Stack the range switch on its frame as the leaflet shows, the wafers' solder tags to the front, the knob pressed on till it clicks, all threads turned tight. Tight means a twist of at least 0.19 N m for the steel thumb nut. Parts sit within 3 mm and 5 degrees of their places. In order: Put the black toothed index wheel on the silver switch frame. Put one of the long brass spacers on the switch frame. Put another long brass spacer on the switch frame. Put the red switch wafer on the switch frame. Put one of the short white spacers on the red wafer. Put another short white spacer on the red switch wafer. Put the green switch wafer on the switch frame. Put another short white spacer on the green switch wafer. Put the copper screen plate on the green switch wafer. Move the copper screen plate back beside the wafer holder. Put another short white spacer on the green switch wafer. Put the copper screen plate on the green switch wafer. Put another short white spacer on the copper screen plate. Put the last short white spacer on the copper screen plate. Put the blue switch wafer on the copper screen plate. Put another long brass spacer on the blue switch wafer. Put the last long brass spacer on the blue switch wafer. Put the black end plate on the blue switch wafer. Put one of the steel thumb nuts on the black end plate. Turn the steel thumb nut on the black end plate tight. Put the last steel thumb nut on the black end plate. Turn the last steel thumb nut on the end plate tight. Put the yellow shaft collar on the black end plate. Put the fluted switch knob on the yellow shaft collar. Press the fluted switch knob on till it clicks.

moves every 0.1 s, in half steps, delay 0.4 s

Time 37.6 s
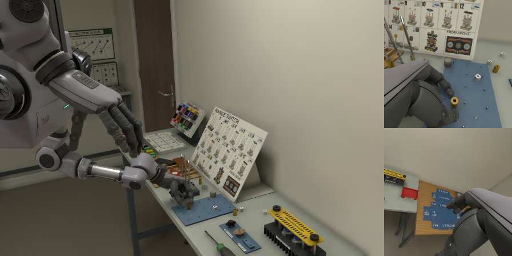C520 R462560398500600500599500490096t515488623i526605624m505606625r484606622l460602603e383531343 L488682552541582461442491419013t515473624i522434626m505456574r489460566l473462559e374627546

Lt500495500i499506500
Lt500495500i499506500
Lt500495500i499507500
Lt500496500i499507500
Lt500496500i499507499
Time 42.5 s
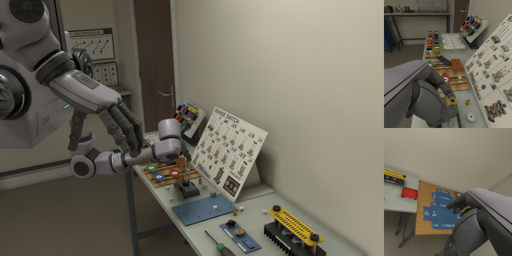C520 R462560398500600500599500490096t515488623i526605624m505606625r484606622l460602603e383531343 L490649579551582525557490418002t515467624i521444626m505456567r488459559l473461553e403633541

L500572500
L500568500
L499552501
L499536501
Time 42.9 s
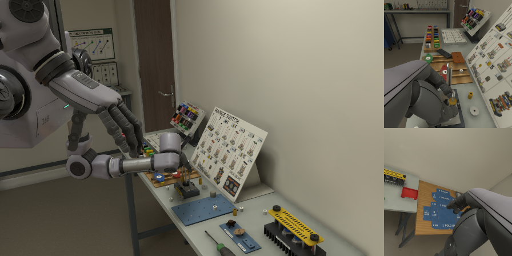C520 R462560398500600500599500490096t515488623i526605624m505606625r484606622l460602603e383531343 L490662579551582525557490418002t515467624i521444626m505456567r488459559l473461553e400632541

L500516500
hold
hold
Lt501495499i500504499
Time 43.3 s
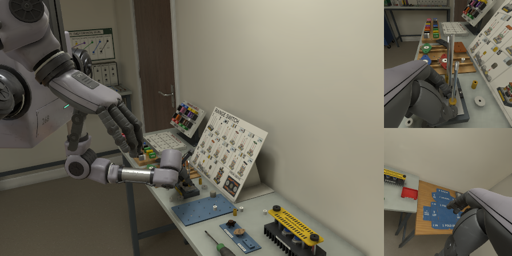C520 R462560398500600500599500490096t515488623i526605624m505606625r484606622l460602603e383531343 L490676579551582525557490418002t515467624i521444626m505456567r488459559l473461553e400632540

Lt500498500i500502500
Lt500501500i500499500
hold
Lt500501500
Lt500501500i500499500
Lt500503500i500497500
Lt500505500i501492500m500500502r500501502l500501502
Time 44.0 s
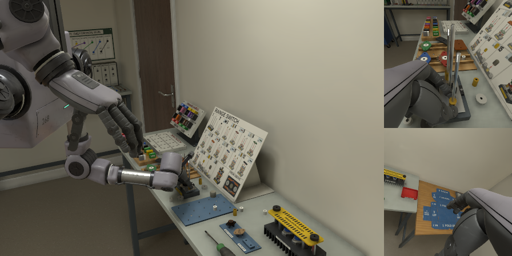C520 R462560398500600500599500490096t515488623i526605624m505606625r484606622l460602603e384531343 L490678579551582525557490418003t515468625i521443626m505456567r488459559l473461553e400632540

Li501490499m500500505r500501505l500501504
Lt500502500i501490500m500500506r500501506l500501505
L499502501t500499500i501491500
Li501492501m500500503r500500503l500500502
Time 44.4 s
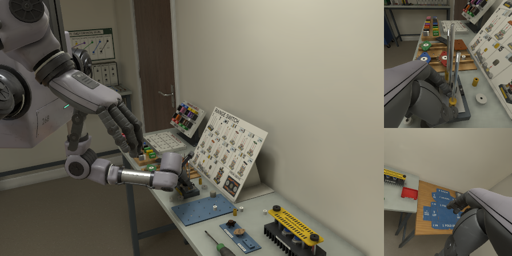C520 R462560398500600500599500490096t515488623i526605624m505606625r484606622l460602603e383531343 L490678579551582525557490418006t515470625i521442626m505456567r488459559l473461553e400632540

L496500501i501492502l500500501
L493488498l500500501
L487474495
L486466491i500497501
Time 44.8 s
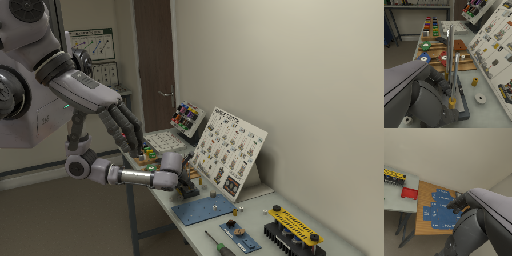C520 R462560398500600500599500490096t515488623i526605624m505606625r484606622l460602603e383531343 L490678579551582525556490418011t515473625i522437624m505456573r489460564l473462558e400632540

L485466490500502500500i500504500
L476472501499506501500i500505500
L461480514498510504500t500503500i500501500
L448486538497516508500t500507500i501495500
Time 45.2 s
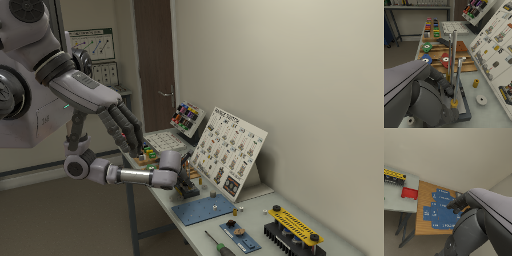C520 R462560398500600500599500490096t515488623i526605624m505606625r484606622l460602603e384531343 L489675579551582525557490418014t515472625i523430626m505457574r489460566l473462559e398632540

L439492560494522511500t500510500i501491500
L445500579495526513500t500511500i501489500
L458508589498526513500t500512500i501489500
L470514594500524514500t500512500i501489500
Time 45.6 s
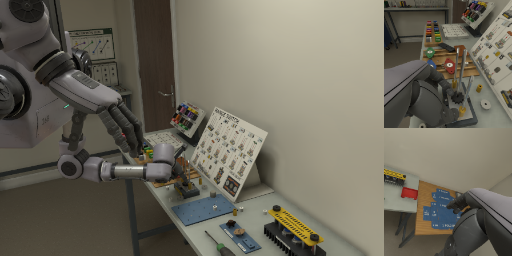C520 R462560398500600500599500490096t515488623i526605624m505606625r484606622l460602603e384531343 L483669579551583522553490416012t515472625i522434626m505457574r489460566l473462559e392632541

L477518596501522513500t500512500i501489500
L482520594502522511500t500511500i501489500
L485520583501520510500t500509500i501492500
L490516565500514508500
